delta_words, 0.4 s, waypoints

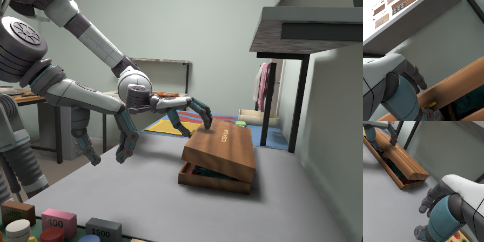R -144 190 502, 17 98 5, 95 -17 25, 30, tips 22 33 153, 30 83 154, 5 83 154. L 71 212 840, 67 73 -16, -71 69 17, 46, tips 21 -24 153, 30 -91 154, 6 -91 154. Camera 1096, 1 22 98, 100 -6 0

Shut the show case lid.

R right 0 open 1t499499501i500501500m500500500 L left 1 down 3 close 1t499498501i500500501m500500500
